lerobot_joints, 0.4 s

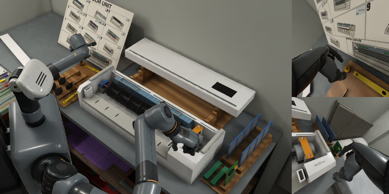R joints 70 71 -55 129 61 -100 98, 548 -173 210, 1 4 -100, 88 -48 0, 38, tips 16 9 123, 27 83 125, 6 44 74, -13 40 66. L joints -27 56 34 104 24 -94 77, 292 730 56, -1 3 -100, 10 -99 -3, 20, tips 17 -21 123, 26 -72 125, 6 -44 75, -13 -40 67. Torso joints 553. Base. Camera 173 -793 1165, 24 68 -69, 94 -33 0
{"right_j1.pos": 70.2, "right_j2.pos": 71.2, "right_j3.pos": -54.5, "right_j4.pos": 129.0, "right_j5.pos": 61.4, "right_j6.pos": -99.9, "right_j7.pos": 97.5, "right_grip.pos": 40, "right_thumb_x.pos": 16.3, "right_thumb_y.pos": 8.9, "right_thumb_z.pos": 123.4, "right_index_x.pos": 26.8, "right_index_y.pos": 82.9, "right_index_z.pos": 124.8, "right_middle_x.pos": 5.6, "right_middle_y.pos": 43.9, "right_middle_z.pos": 74.5, "right_ring_x.pos": -13.1, "right_ring_y.pos": 40.1, "right_ring_z.pos": 66.3, "left_j1.pos": -27.0, "left_j2.pos": 55.5, "left_j3.pos": 34.2, "left_j4.pos": 103.9, "left_j5.pos": 23.9, "left_j6.pos": -93.6, "left_j7.pos": 76.9, "left_grip.pos": 21, "left_thumb_x.pos": 16.7, "left_thumb_y.pos": -20.8, "left_thumb_z.pos": 123.3, "left_index_x.pos": 25.8, "left_index_y.pos": -71.8, "left_index_z.pos": 125.1, "left_middle_x.pos": 5.6, "left_middle_y.pos": -43.7, "left_middle_z.pos": 74.8, "left_ring_x.pos": -13.1, "left_ring_y.pos": -40.1, "left_ring_z.pos": 67.1, "t1.pos": 553.2, "forward.pos": 0.0, "left.pos": 0.0, "turn_left.pos": 0.0}

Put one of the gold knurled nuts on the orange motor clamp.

{"right_j1.pos": 70.3, "right_j2.pos": 71.1, "right_j3.pos": -54.5, "right_j4.pos": 129.0, "right_j5.pos": 61.4, "right_j6.pos": -99.9, "right_j7.pos": 97.5, "right_grip.pos": 40, "right_thumb_x.pos": 16.6, "right_thumb_y.pos": 8.1, "right_thumb_z.pos": 123.4, "right_index_x.pos": 26.9, "right_index_y.pos": 83.5, "right_index_z.pos": 124.7, "right_middle_x.pos": 5.6, "right_middle_y.pos": 43.8, "right_middle_z.pos": 73.7, "right_ring_x.pos": -13.3, "right_ring_y.pos": 40.5, "right_ring_z.pos": 66.1, "left_j1.pos": -27.0, "left_j2.pos": 55.1, "left_j3.pos": 33.7, "left_j4.pos": 103.8, "left_j5.pos": 23.4, "left_j6.pos": -93.0, "left_j7.pos": 77.1, "left_grip.pos": 21, "left_thumb_x.pos": 16.3, "left_thumb_y.pos": -20.3, "left_thumb_z.pos": 124.1, "left_index_x.pos": 25.8, "left_index_y.pos": -71.5, "left_index_z.pos": 125.1, "left_middle_x.pos": 5.6, "left_middle_y.pos": -43.9, "left_middle_z.pos": 75.3, "left_ring_x.pos": -13.2, "left_ring_y.pos": -40.0, "left_ring_z.pos": 67.2, "t1.pos": 553.3, "forward.pos": 0.0, "left.pos": 0.0, "turn_left.pos": 0.0}
